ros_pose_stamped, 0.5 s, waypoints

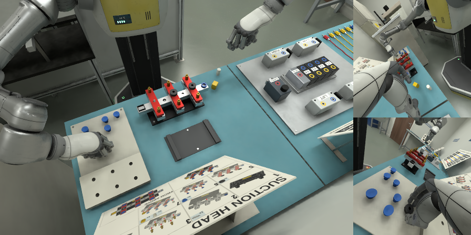R 620 -214 30, 0 0 -100, -18 98 0, 27, tips 15 29 134, 26 73 135, 7 72 135, -11 43 71. L 393 354 152, 0 0 -100, -18 98 0, 28, tips 15 -20 122, 16 -82 123, 7 -47 80, -11 -43 71. Base. Camera 911 -21 642, -50 13 -86, 25 97 0
right_pose: {position: {x: 0.6201, y: -0.2140, z: 0.0301}, orientation: {x: 0.089, y: -0.996, z: 0.001, w: 0.001}}
right_gripper: {position: 0.0272}
right_thumb: {thumb_x: 0.0150, thumb_y: 0.0289, thumb_z: 0.1342}
right_index: {index_x: 0.0257, index_y: 0.0728, index_z: 0.1353}
right_middle: {middle_x: 0.0071, middle_y: 0.0717, middle_z: 0.1354}
right_ring: {ring_x: -0.0107, ring_y: 0.0435, ring_z: 0.0709}
left_pose: {position: {x: 0.3931, y: 0.3536, z: 0.1519}, orientation: {x: -0.092, y: 0.996, z: 0.001, w: 0.000}}
left_gripper: {position: 0.0281}
left_thumb: {thumb_x: 0.0147, thumb_y: -0.0198, thumb_z: 0.1218}
left_index: {index_x: 0.0165, index_y: -0.0816, index_z: 0.1234}
left_middle: {middle_x: 0.0070, middle_y: -0.0466, middle_z: 0.0802}
left_ring: {ring_x: -0.0106, ring_y: -0.0434, ring_z: 0.0709}
base: {forward: 0.0000, left: 0.0000, turn_left: 0.000}

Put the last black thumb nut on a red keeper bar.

right_pose: {position: {x: 0.6201, y: -0.2140, z: 0.0241}, orientation: {x: 0.088, y: -0.996, z: 0.002, w: 0.002}}
right_gripper: {position: 0.0051}
right_thumb: {thumb_x: 0.0166, thumb_y: 0.0463, thumb_z: 0.1295}
right_index: {index_x: 0.0247, index_y: 0.0632, index_z: 0.1333}
right_middle: {middle_x: 0.0066, middle_y: 0.0622, middle_z: 0.1320}
right_ring: {ring_x: -0.0107, ring_y: 0.0435, ring_z: 0.0668}
left_pose: {position: {x: 0.3932, y: 0.3543, z: 0.1519}, orientation: {x: -0.092, y: 0.996, z: -0.001, w: -0.003}}
left_gripper: {position: 0.0288}
left_thumb: {thumb_x: 0.0145, thumb_y: -0.0192, thumb_z: 0.1218}
left_index: {index_x: 0.0162, index_y: -0.0814, index_z: 0.1233}
left_middle: {middle_x: 0.0070, middle_y: -0.0470, middle_z: 0.0797}
left_ring: {ring_x: -0.0106, ring_y: -0.0434, ring_z: 0.0710}
base: {forward: -0.0001, left: 0.0002, turn_left: 0.001}
